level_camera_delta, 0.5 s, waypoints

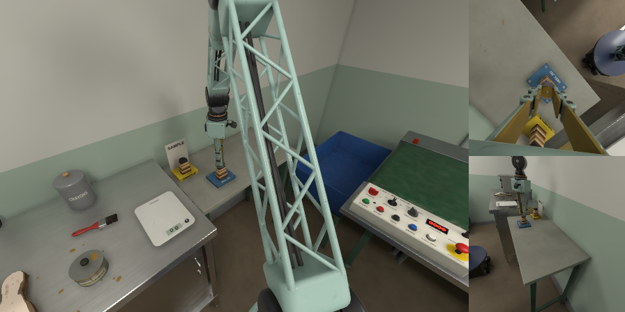R -75 647 829, 0 100 0, -13 0 -99, 29. Camera 779, 0 60 80, 100 0 0

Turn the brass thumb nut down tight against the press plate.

R500500500500595500494
